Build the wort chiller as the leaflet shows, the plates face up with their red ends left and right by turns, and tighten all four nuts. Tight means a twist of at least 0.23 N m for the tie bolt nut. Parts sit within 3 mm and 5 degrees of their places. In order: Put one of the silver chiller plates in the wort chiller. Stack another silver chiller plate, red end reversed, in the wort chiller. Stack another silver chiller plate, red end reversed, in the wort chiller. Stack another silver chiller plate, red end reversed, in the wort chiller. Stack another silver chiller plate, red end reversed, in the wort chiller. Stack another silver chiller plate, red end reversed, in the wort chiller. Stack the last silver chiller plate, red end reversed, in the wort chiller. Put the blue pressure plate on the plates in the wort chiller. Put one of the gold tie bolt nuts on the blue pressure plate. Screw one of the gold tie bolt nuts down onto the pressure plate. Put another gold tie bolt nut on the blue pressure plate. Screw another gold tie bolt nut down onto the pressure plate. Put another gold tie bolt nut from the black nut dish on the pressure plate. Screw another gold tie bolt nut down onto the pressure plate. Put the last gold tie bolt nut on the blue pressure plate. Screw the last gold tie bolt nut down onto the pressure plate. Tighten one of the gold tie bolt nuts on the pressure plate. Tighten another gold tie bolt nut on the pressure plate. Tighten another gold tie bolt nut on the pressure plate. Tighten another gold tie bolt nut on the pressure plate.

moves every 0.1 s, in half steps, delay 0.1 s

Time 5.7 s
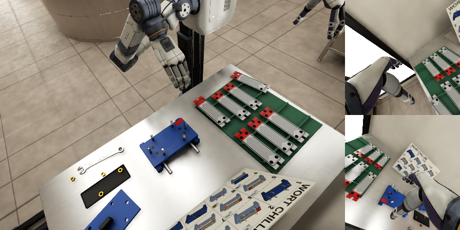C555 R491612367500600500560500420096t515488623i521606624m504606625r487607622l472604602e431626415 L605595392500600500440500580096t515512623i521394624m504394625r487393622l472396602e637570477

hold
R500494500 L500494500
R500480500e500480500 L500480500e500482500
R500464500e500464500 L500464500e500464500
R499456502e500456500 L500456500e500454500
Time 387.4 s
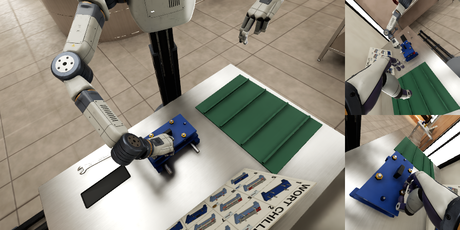C555 R472667320500600500579500562013t517527606i517567608m507543572r490541563l479539557e407595361 L559601400500600500578500563070t515495625i524411625m506411625r490460566l478460559e616564485

R500504500r500500502
R500506500i501495500
Ri500495500
R500502500t500499500i500497500
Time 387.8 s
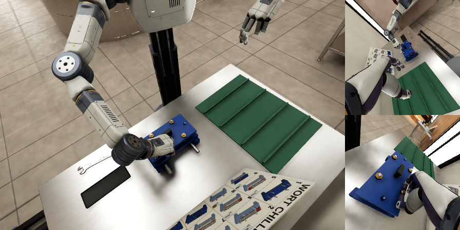C555 R473668320500600500579500561007t518532607i518562608m507544574r490540566l478539560e407595362 L560601400500600500578500563070t515495625i524411625m506411625r490460566l478460559e616564485

Rt500503498i501494497m500500499r500500499l501500499
Rt501511494i502488493m500500497r500500497l501500497
Rt502517490i504484489
Rt502516491m500500497r500500497l501501497
Rt502518490i504481489m500500497r500500497l501501497
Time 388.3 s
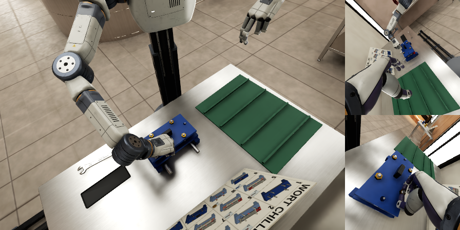C555 R473668320500600500579500562005t518532606i518560608m507544571r490540564l479539557e408595362 L560601400500600500578500563070t515495625i524411625m506411625r490460566l478460559e616564485

Rm500500497
Rt502518490m500500497r500500497l500500498
R498502499500514500500m500500497l500500498
R498502499500540500500m500500497r500501497l500500498
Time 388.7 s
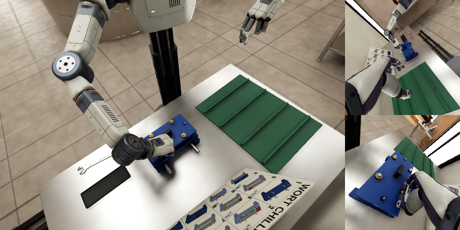C555 R473668320500600500579500562005t518533606i518560608m507544568r490540560l479540554e408595361 L560601400500600500578500563070t515495625i524411625m506411625r490460566l478460559e616564485

R496502499500560500500
R497502497501568498500m500500497r500501498l500501499e433490518
R499502497501556498500
R499502496500532500500
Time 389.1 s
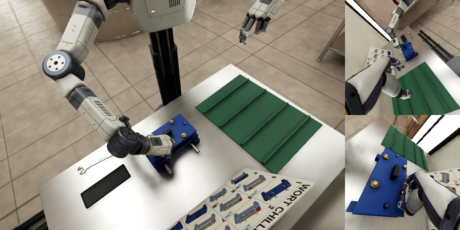C555 R472668320500600500595500531005t514533607i519561609m507544564r490541558l479540552e397595364 L560601400500600500578500563070t515495625i524411625m506411625r490460566l478460559e616564485

R500504494500512500500t508518489i503480487m500501499r499501499l500501499
hold
hold
Rt507514493i501485491r500501499
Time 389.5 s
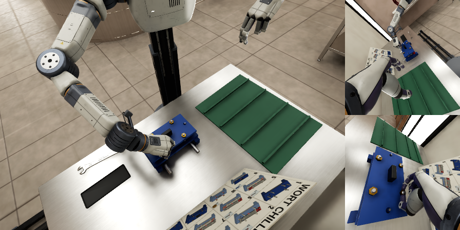C555 R472667320500600500598500519005t512533607i520560609m507545562r490542556l478541551e394594365 L560601400500600500578500563070t515495625i524411625m506411625r490460566l478460559e616564485

Rt502505498i500494498r501500500
Rt498499500i497501500r500499500
R500502500t497496501i495505500
Rt499494501i499506500
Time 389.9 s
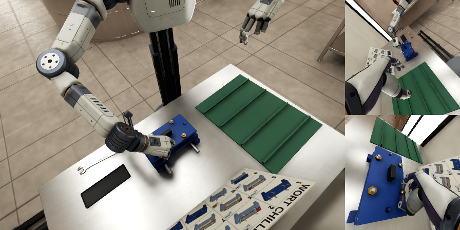C555 R472668320500600501598500518006t513532607i521560609m507545562r490542556l478542551e394594365 L560601400500600500578500563070t515495625i524411625m506411625r490460566l478460559e616564485

Rt502493500i498508499m500499505r500499502l500500503
Rt504498499m500498507r500499506l500499503
Rt505499499i498505499m500499509l501498506
Rt503501500i498502500l500499503
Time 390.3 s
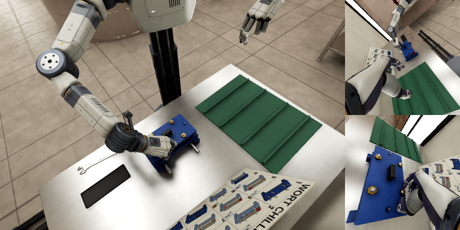C555 R472668320500600500598500518016t514526607i518568608m507544567r490540559l478541553e394594365 L560601400500600500578500563070t515495625i524411625m506411625r490460566l478460559e616564485

Rt502502499i499498499m499501504r500500504l501499505
R500494500t501504499i501494499m499500500r500500502l501500502
R500472500t501500500i500498500m500500502r500500503l501499502
R502448501500504500500t500502500i500499500m500500501r500500501
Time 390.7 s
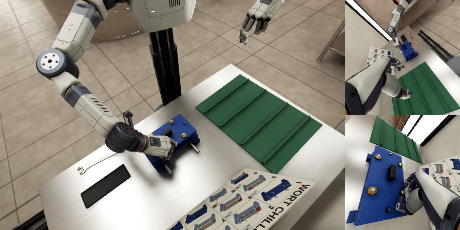C555 R472668320500600500598500518013t517528606i517567607m506544573r490540564l479539559e394594365 L560601400500600500578500563070t515495625i524411625m506411625r490460566l478460559e616564485

R513440511500528500500t500498501i500501501m500500502r500500501
R527444521500554500500
R531462527500566500500e468448502
R532482525500564500500e484458499
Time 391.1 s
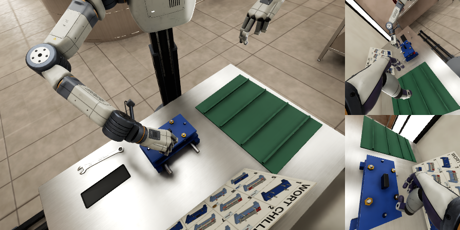C555 R475657322499600500600501499013t517528606i518567608m506543574r490540566l479539559e388587366 L560601400500600500578500563070t515495625i524411625m506411625r490460566l478460559e616564485

R530498524500560500500e494486500
R532502525501560498500e498522506
R533502528501564498500e505554510
R536500526500570500500e517576512
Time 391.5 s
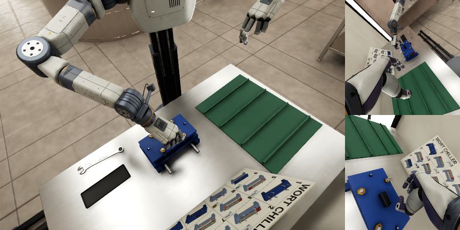C555 R481655327499600500591501458014t517527607i518567608m506543574r490540566l479539559e386584366 L560602400500600500578500563070t515495625i524411625m506411625r490460566l478460559e616564485

R536500526500574500500e536592514
R539510528500582500500e559598513
R543524531498588499500
R531540521498562499500
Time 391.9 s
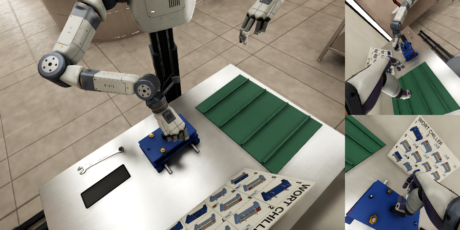C555 R489656333500600501558501418014t517527607i518567608m506543574r490540566l479539559e393601369 L560601400500600500578500563070t515495625i524411625m506411625r490460566l478460559e616564485

R514550509499528502500
R500550500
R497540501
R497524501500500500500
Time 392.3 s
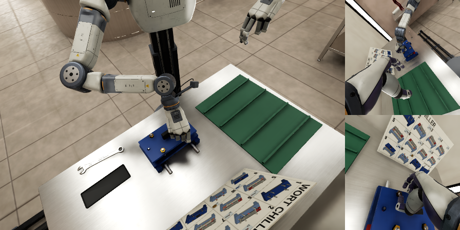C555 R493664335500600500533500406014t517527607i518567608m506543574r490540566l479539559e401611370 L560601400500600500578500563070t515495625i524411625m506411625r490460566l478460559e616564485

hold
hold
hold
hold
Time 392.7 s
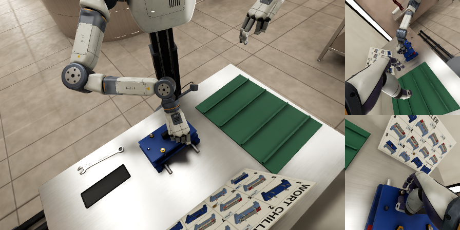C555 R493667335500600500533500406014t517527607i518567608m506543574r490540566l479539559e401612371 L560601400500600500578500563070t515495625i524411625m506411625r490460566l478460559e616564485

R500504500t500505500i500495500
R500506500
Ri500495500
Rt500501500i501495500
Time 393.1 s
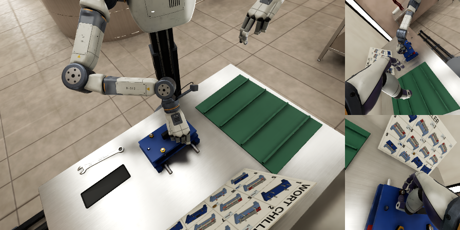C555 R492668335500600500533500406009t517530607i518564608m506543574r490540566l479539559e402612371 L560601400500600500578500563070t515495625i524411625m506411625r490460566l478460559e616564485

Rt500497500i501495500
Ri501495500
Rt501505497i501494496m500500499r500500499
Rt501514493i502488492m500500497r500500497l500500498
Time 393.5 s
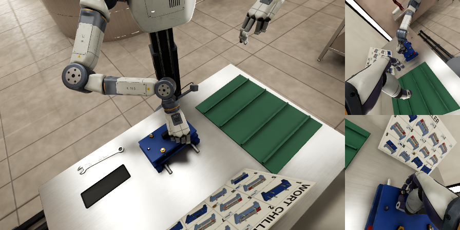C555 R493668335500600500533500406008t517529607i519559609m506543574r490540566l479539559e402612371 L560601400500600500578500563070t515495625i524411625m506411625r490460566l478460559e616564485

Rt502519490i503484488l501500497
Rt502517491m500500497r500500497
Rt502519490i504481488m500500497r500500497l501501497
Rm500500497
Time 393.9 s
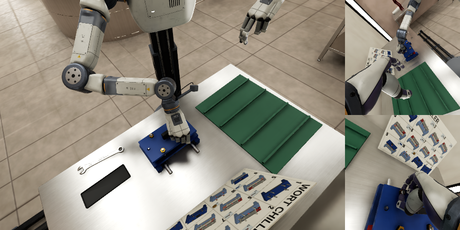C555 R492668335500600500533500406005t518532606i519560608m506543571r490540563l479539557e402612371 L560601400500600500578500563070t515495625i524411625m506411625r490460566l478460559e616564485

R500500500500514500500m500500497r500500497l500500498
R500502500500538500500t502518490m500500497r500501497l500500498e527514500
R500502500500556500500
R498502499500564500500m500500497r500501498l500501498
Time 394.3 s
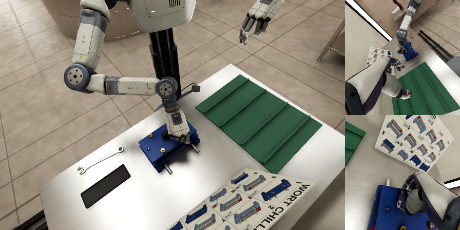C555 R493668335500600500522500402005t516532607i519560608m506543567r490540559l479539554e404614371 L560601400500600500578500563070t515495625i524411625m506411625r490460566l478460559e616564485

R498502499500552500500
R498502499499528502500
Rm500501498r499501499l500501499
hold
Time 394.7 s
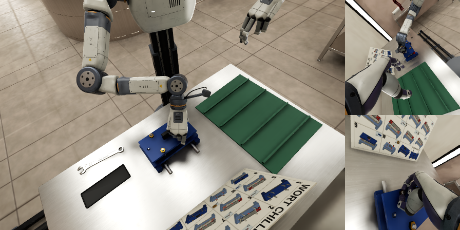C555 R493668336500600500489500401005t515532607i519560609m506543564r490541557l479540552e412618372 L560601400500600500578500563070t515495625i524411625m506411625r490460566l478460559e616564485

hold
R498502499500532500500r500502499
R498502499500558500500e553516507
R498502499500548500500
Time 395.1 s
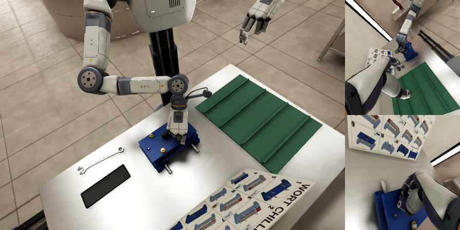C555 R493668336500600500482500402005t515532607i519560609m506544563r490542556l478541551e414619372 L560601400500600500578500563070t515495625i524411625m506411625r490460566l478460559e616564485

R498502499502522501500
hold
Rt508518489m500501500
R496504501500502500500
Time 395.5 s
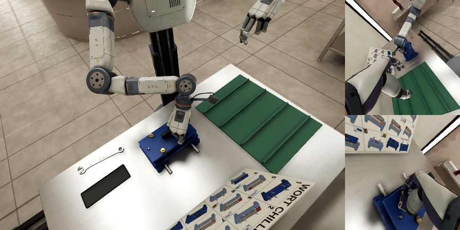C555 R493668336500600500462500408005t513532607i519560609m506544563r490543556l478541551e420620373 L560601400500600500578500563070t515495625i524411625m506411625r490460566l478460559e616564485

hold
hold
R498504499500518500500
R498504499500532500500
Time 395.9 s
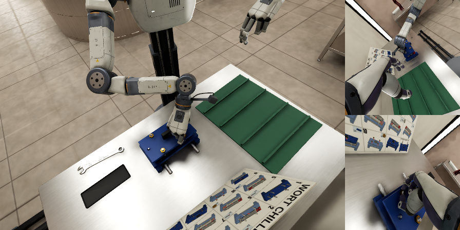C555 R493668336501600500462500408006t514532607i519560609m506545563r490543556l478541551e420620373 L560601400500600500578500563070t515495625i524411625m506411625r490460566l478460559e616564485

R498504499502526501500
R498504499502512501500
hold
hold
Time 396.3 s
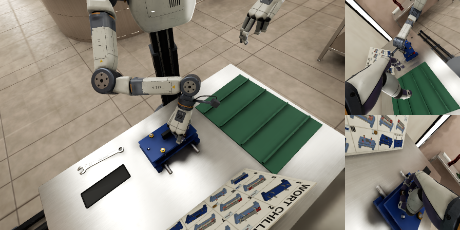C555 R493668336501600500449500414006t513532607i519560609m506545563r490543556l478541551e424621374 L560601400500600500578500563070t515495625i524411625m506411625r490460566l478460559e616564485

R497504501500516500500t509519488
R497504501499526502500
R497504501499522502500
hold
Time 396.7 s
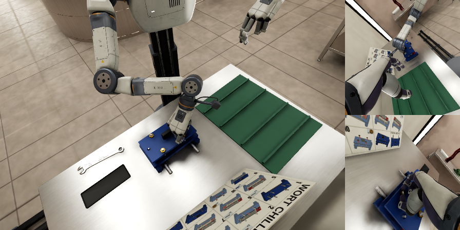C555 R493668336500600500442500419006t513532607i519560609m506545563r490543556l478541551e426622375 L560601400500600500578500563070t515495625i524411625m506411625r490460566l478460559e616564485

hold
R496500501t508515493i502485491
R496498499502500501500t503505498i501494498
R496496499502496501500t500499500i500501500
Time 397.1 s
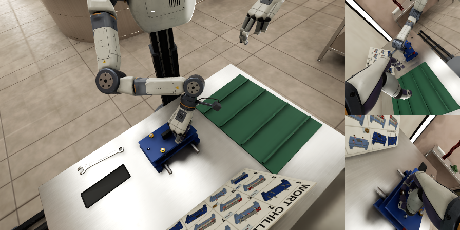C555 R493667336500600499439500421006t513532607i519560609m506545563r490543556l478541551e427622375 L560601400500600500578500563070t515495625i524411625m506411625r490460566l478460559e616564485

R498498499500486500500t500497500i500504500
R499498497500456500500t499495500i499506500e456484488
R501500498501424498500t501493500i498507499m500499505r500498503l500500503
R501500498501404498500t503498499i499504499m500498507r500496505l500499503
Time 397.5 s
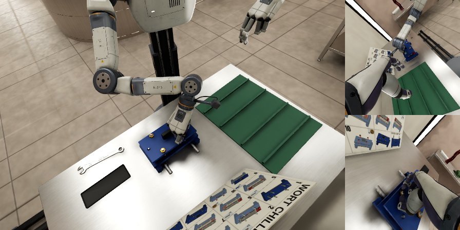C555 R492667336500600500450500413011t513529607i519564609m506545563r490543556l478541551e423621374 L560601400500600500578500563070t515495625i524411625m506411625r490460566l478460559e616564485

R500500500500398500500i499501499m500498507r500499505l501498506e406462486
R500498500500400500500t503502499m500500506r500500503
R502498501501400498500m500500504r500500502l500500503
R502498501501400498500m500500503r500500502l500500502e429450492
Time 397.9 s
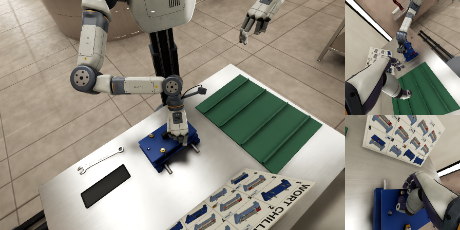C555 R492667335499600500515500401014t516527606i517567608m506543571r490541561l479539557e406614371 L560601400500600500578500563070t515495625i524411625m506411625r490460566l478460559e616564485

R501498498501406498500r500500502l500500502
R501498498499438497500r500500502
R501498498r500500502
R502498501501494498500
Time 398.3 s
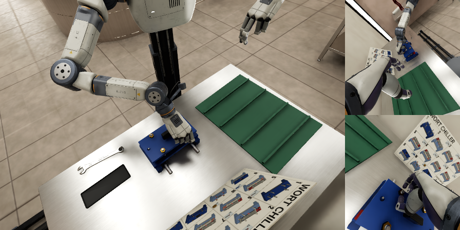C555 R492667335499600500568500427013t517527606i517567608m506543574r490541564l478539559e395605369 L560601400500600500578500563070t515495625i524411625m506411625r490460566l478460559e616564485

Rr500500502
hold
hold
R500504500t500505500i500495499
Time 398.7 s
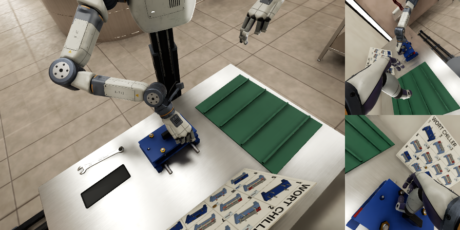C555 R493667335500600500570500429013t517527606i517567608m506543574r490541566l478539559e395605369 L560601400500600500578500563070t515495625i524411625m506411625r490460566l478460559e616564485

R500508500
Ri501495500
Rt500501500i500495500
Rt500496500i501495500
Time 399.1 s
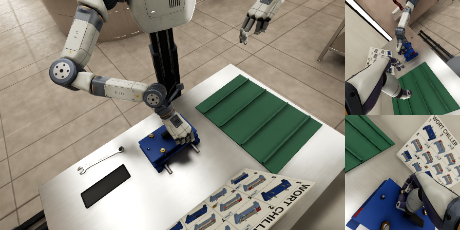C555 R493668335500600500570500429007t517531606i518562608m506543574r490541566l478539559e395606370 L560601400500600500578500563070t515495625i524411625m506411625r490460566l478460559e616564485

Ri500497500
Rt501506498i501494497m500500499r500500498l501500499
Rt501515494i502488492m500500497r500500497l501500497
R499500502t502519491i504484489m500500497r500500497
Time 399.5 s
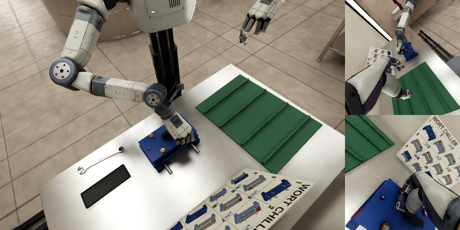C555 R493668335500600500570500429006t518531606i518559608m506543573r490541565l479539559e395606370 L560601400500600500578500563070t515495625i524411625m506411625r490460566l478460559e616564485

Rm500500497r500500497l501500497
Rt502519490i504481488m500500497r500500497
R500500500500514500500m500500497r500500497l500500498
R499502502500540500500m500500497r500500497l500500498
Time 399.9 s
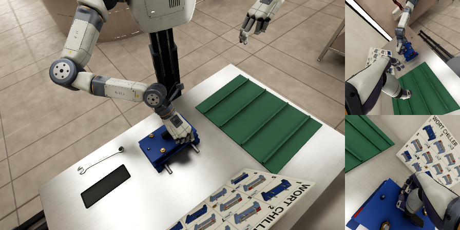C555 R493668335500600500570500428005t517532606i518560608m506543569r490540561l479540555e395606370 L560601400500600500578500563070t515495625i524411625m506411625r490460566l478460559e616564485

R499502502500558500500m500500497l500500498e527530507
R499502502500566500500m500500497r500501497l500501498
R498502499500554500500
R496504499500530500500t507518489m500501498l500501498
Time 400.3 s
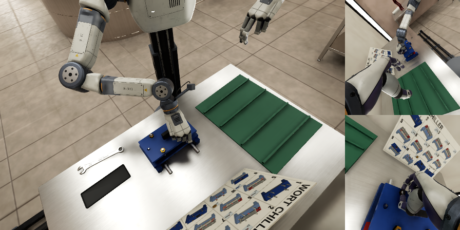C555 R493667336500600500538500407005t512532607i519560609m506543565r490541558l479540553e400611371 L560601400500600500578500563070t515495625i524411625m506411625r490460566l478460559e616564485

Rm500501498r499501498
hold
Rt510519488m500501499r500501499l500501500
Rt508514492i502484490
Rt503505498i500494497
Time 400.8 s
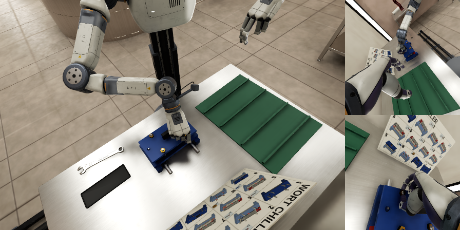C555 R493667336501600500531500405006t511532607i519560609m506545563r490542556l478541551e402613371 L560601400500600500578500563070t515495625i524411625m506411625r490460566l478460559e616564485

Rt500499500i500501500m500499501r500499500l500499500
Rt500496501i500503500
R498502499t499494501i500506500
Rt502493501i499508500m500499505r500499502l501498502
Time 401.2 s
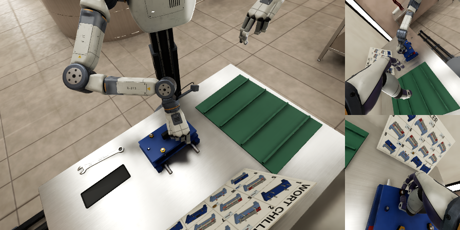C555 R492668335500600500531500405008t511530607i519562609m506544564r490541556l478541551e402613371 L560601400500600500578500563070t515495625i524411625m506411625r490460566l478460559e616564485

Rt505497499i499507499m500500506r500499506l501499505
Rt506499499i498502499m500500506
Rt504501499i499499499m500500506l500500503
Rr500500502l500500502
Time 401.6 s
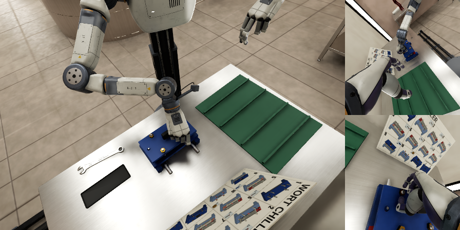C555 R493668335500600500530500405016t516526607i517569608m506543570r490540562l479540556e402613371 L560601400500600500578500563070t515495625i524411625m506411625r490460566l478460559e616564485

R500494500r500500502
R500470500t500501500r500500502l500500502
R494446498500498500500r500500502
R465438499500484500500r500500502l500500502e452458493
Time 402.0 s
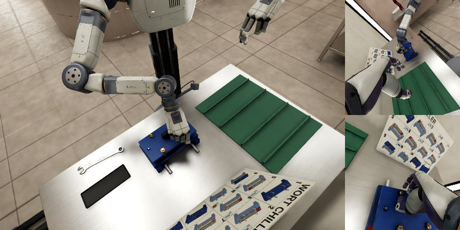C555 R493664335500600500531500405014t517527607i517568608m506543574r490540564l478539558e402612371 L560601400500600500578500563070t515495625i524411625m506411625r490460566l478460559e616564485

R428444502500468500500l501500501e407444508
R396466504500456500500l501500501e375438529
R381488503502448501500
R379508503502446501500
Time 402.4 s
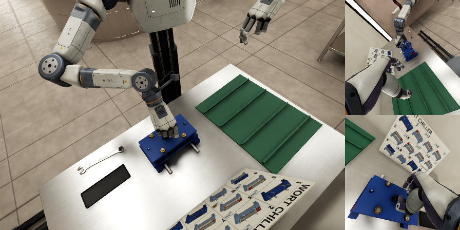C555 R477655336500600500552500414014t517527607i517568608m506543574r490540566l479539559e386602372 L560601400500600500578500563070t515495625i524411625m506411625r490460566l478460559e616564485

R396522502501450498500
R434542502501468498500
R470554501
R496550501
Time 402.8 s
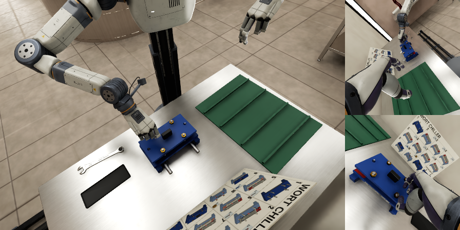C555 R460661337500600500574500433014t517527607i517568608m506543574r490540566l479539559e367593383 L559601400500600500578500563070t515495625i524411625m506411625r490460566l478460559e616564485

R501538498
R500522500
hold
hold
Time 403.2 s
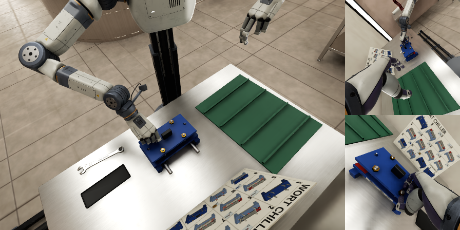C555 R459667336500600500574500433014t517527607i517568608m506543574r490540566l479539559e368596383 L560601400500600500578500563070t515495625i524411625m506411625r490460566l478460559e616564485

hold
hold
R500504500t500505500i500495500
R500506500
Ri501495500
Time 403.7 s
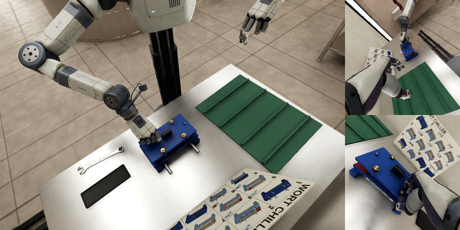C555 R459667337500600500574500432012t517528607i517566608m506543574r490540566l479539559e367596383 L560601400500600500578500563070t515495625i524411625m506411625r490460566l478460559e616564485

R500502500i501495500
Rt500496500i500495500
Rt501497500i500499500
Rt501505497i501494496m500500499r500500499l500500499
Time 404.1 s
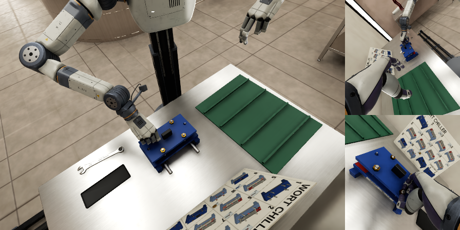C555 R459668337500600500574500432007t517531607i518561608m506543574r490540566l479539559e368596383 L560601400500600500578500563070t515495625i524411625m506411625r490460566l478460559e616564485

Rt502514493i503488492m500500497r500500497l500500497
Rt502518491i504484490m500500497
Ri503484490m500500497r500500497l501500497
Rt501518491i503482489m500500497r500500497
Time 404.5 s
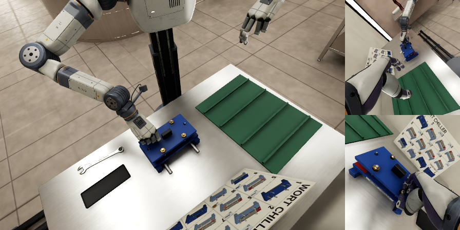C555 R459668336500600500574500432005t518532606i519560607m506543571r490540563l479539557e368596383 L560601400500600500578500563070t515495625i524411625m506411625r490460566l478460559e616564485

R500500500500514500500m500500497r500500497l501501498
R500502500500538500500m500500497r500500497l500500498
R500502500500558500500m500500497r500500497l500500498e514528502
R498502499500566500500
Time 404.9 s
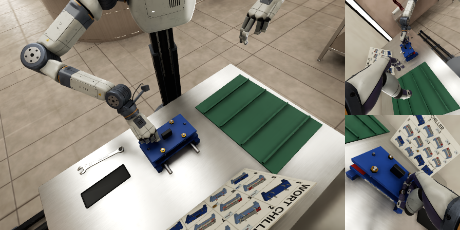C555 R459668337500600500566500425005t517533606i519560608m506543567r491540560l479540554e368598384 L560601400500600500578500563070t515495625i524411625m506411625r490460566l478460559e616564485

R498502499500552500500t503518490i503481488m500500497r499501498l500501498
R500502500500528500500
hold
Rm500501499r500501499l500501499
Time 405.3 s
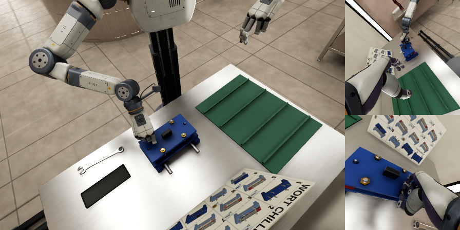C555 R459668337501600500537500407005t516533606i519560608m506543564r490541557l479541552e371603384 L560601400500600500578500563070t515495625i524411625m506411625r490460566l478460559e616564485

hold
R498502499499508502500
R498502499500536500500t505518490m500501500r500502499
R498502499500560500500
